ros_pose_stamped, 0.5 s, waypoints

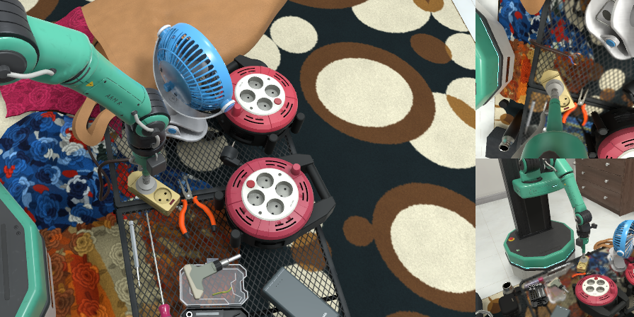R 507 79 25, 0 0 -100, 94 35 0, 0. Camera 414 -466 1123, 24 45 -86, 96 -24 14
pose: {position: {x: 0.5073, y: 0.0786, z: 0.0248}, orientation: {x: 0.571, y: 0.821, z: -0.001, w: 0.001}}
gripper: {position: 0.0000}

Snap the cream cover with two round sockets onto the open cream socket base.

pose: {position: {x: 0.5078, y: 0.0785, z: 0.0321}, orientation: {x: 0.566, y: 0.824, z: -0.004, w: -0.001}}
